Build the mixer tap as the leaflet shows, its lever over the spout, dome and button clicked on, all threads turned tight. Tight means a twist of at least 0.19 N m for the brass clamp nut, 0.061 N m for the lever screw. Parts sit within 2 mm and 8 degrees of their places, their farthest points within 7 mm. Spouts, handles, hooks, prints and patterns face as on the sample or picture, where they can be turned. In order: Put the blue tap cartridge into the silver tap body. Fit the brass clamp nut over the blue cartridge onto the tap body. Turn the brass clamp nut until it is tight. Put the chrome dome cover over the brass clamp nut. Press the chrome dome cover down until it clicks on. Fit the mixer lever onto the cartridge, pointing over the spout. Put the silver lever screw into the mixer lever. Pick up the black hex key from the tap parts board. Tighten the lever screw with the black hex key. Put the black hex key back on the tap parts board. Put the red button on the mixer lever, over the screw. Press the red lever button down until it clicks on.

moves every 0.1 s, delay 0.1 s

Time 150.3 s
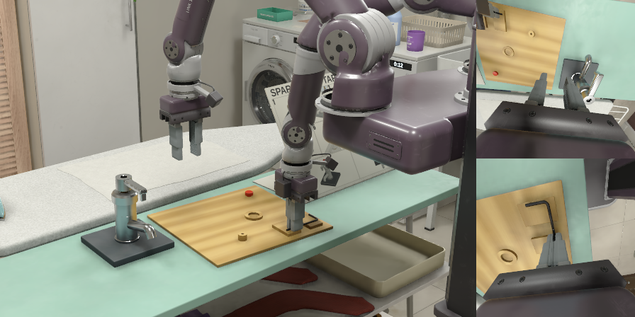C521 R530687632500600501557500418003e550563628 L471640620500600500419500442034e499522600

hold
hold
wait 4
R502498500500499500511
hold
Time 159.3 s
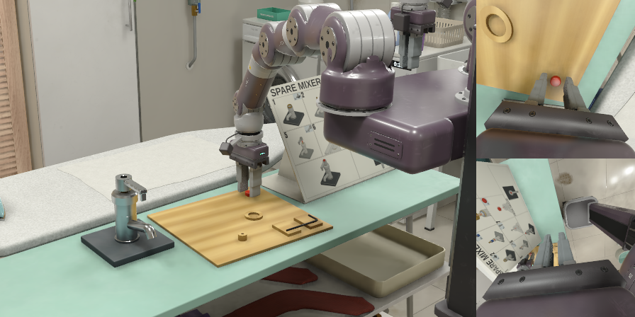C521 R596604673500600501558500418014e615491635 L504688681500600500435500576034e522582634

hold
L500492499
L500486499
L500486499
L501491498
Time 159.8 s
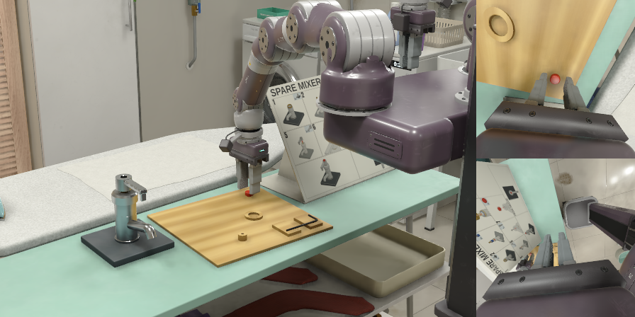C521 R596604673501600501558500418014e615491635 L504685681500600500435500576034e522579635

L501495498
L500497499
hold
hold
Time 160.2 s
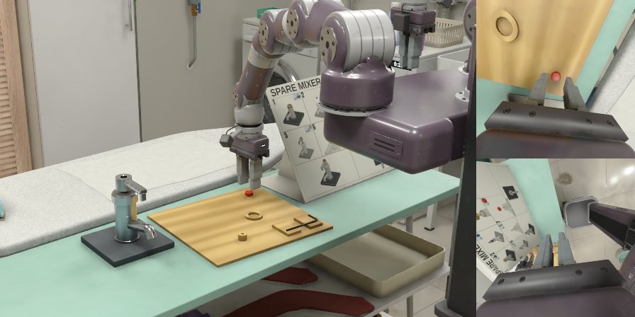C521 R596604673501600501558500418014e615491635 L504683681500600500435500576034e522576635

hold
L501505499
L501511499
L500511498
